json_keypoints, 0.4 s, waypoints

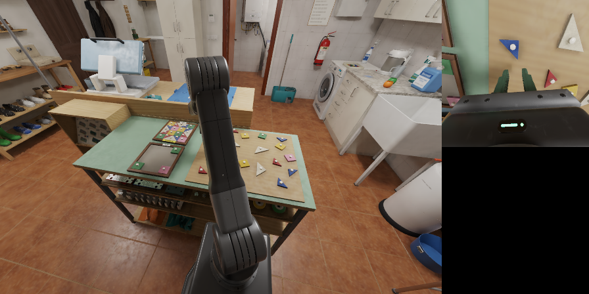R 587 212 83, -1 0 -100, 25 -97 0, 28. Base. Head 11 42. Camera -86 18 666, 73 15 -67, 20 -98 0
{"arm": {"points": [587.2, 212.0, 202.7, 580.6, 235.4, 82.7, 592.6, 188.8, 82.6]}, "base": [0.0, 0.0, 0.000], "head": [0.197, 0.732]}

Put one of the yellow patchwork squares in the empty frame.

{"arm": {"points": [686.7, 107.7, 202.6, 680.8, 131.1, 82.7, 693.1, 84.6, 82.6]}}
